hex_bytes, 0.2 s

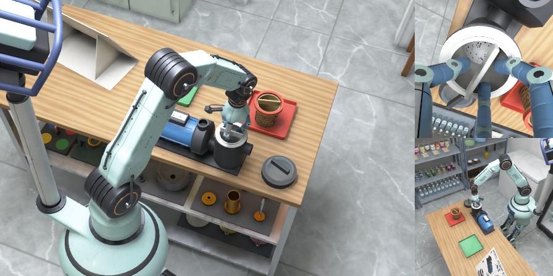R 117 1458 1040, -5 100 -4, 41 5 91, 33, tips 0 -28 146, 19 12 146, -19 12 146. Base. Camera 1625, 2 82 57, 100 -2 0

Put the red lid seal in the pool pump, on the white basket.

800800800800800800BD38008157FF800800800800800800800800800
